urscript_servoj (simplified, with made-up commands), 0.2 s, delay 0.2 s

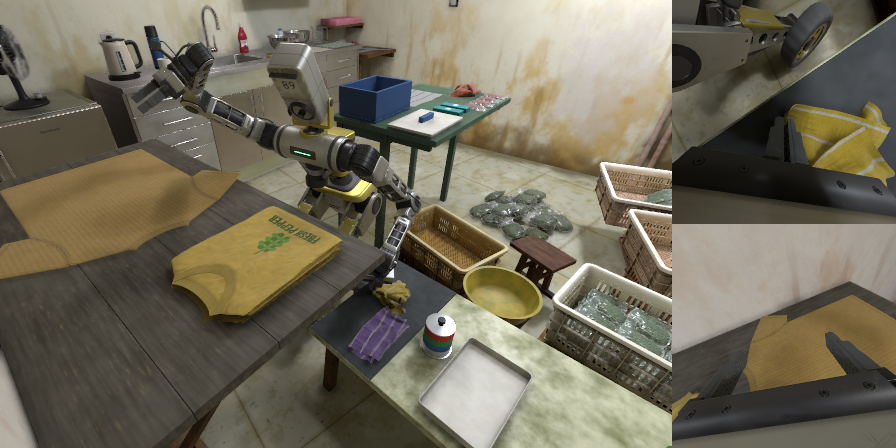R joints 130 33 -77 87 60 -106 -120, 515 -226 750, 81 -35 -46, -39 -92 1, 110. L joints -41 21 19 115 43 -92 23, 126 323 25, -17 -28 -95, -53 83 -15, 4. Torso joints 116. Base. Camera 1018 773 1003, -68 -47 -56, -56 83 -2
right: servoj([2.2728, 0.5728, -1.3497, 1.5098, 1.0469, -1.8570, -2.0868])
right: rq_move(0)
left: servoj([-0.7109, 0.3698, 0.3371, 2.0154, 0.7578, -1.6133, 0.4071])
left: rq_move(247)
set_torso([0.116])
set_base([0.000, 0.000, 0.0000])

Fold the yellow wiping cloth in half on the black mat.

left: servoj([-0.7118, 0.3700, 0.3388, 2.0161, 0.7596, -1.6135, 0.4062])
left: rq_move(219)
set_base([0.000, 0.000, 0.0001])
